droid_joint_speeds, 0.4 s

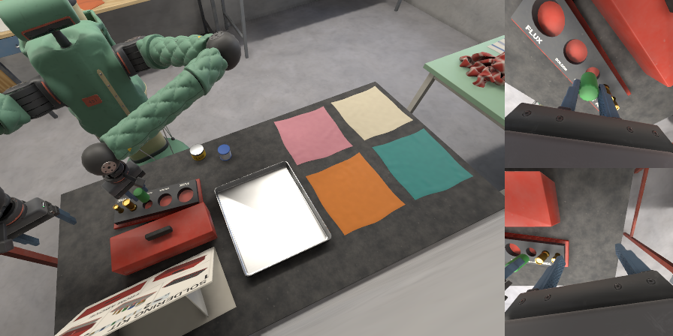R joints 112 53 -97 107 106 -96 54, 729 -271 183, 0 0 -100, 0 -100 0, 93. L joints 109 25 -100 104 106 -85 96, 706 -41 106, 0 1 -100, 33 -95 -1, 33. Torso joints 451. Base. Camera 1252 117 805, -48 25 -84, 57 82 -8

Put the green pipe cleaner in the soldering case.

[0.00, 0.00, 0.00, 0.00, 0.00, 0.00, 0.00, 0.15, -0.06, -0.03, -0.02, -0.02, -0.04, 0.03, 0.04, 0.74, 0.000, 0.000, 0.000, 0.000]
